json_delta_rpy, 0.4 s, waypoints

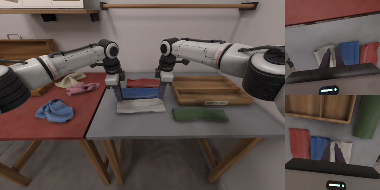R 651 -99 43, 13 3 -99, -99 0 -13, 18. L 626 119 41, 13 -3 -99, 99 0 13, 19. Base. Camera 157 0 413, 80 0 -60, 0 -100 0

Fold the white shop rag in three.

{"right": {"position": {"x": 12.4, "y": 0.6, "z": 6.3}, "rotation": {"roll": -0.1, "pitch": -4.0, "yaw": 0.1}}, "left": {"position": {"x": 12.3, "y": -0.2, "z": 7.3}, "rotation": {"roll": -0.1, "pitch": -4.0, "yaw": 0.0}}, "base": {"forward": 0.2, "left": -0.1, "turn_left": 0.0}}
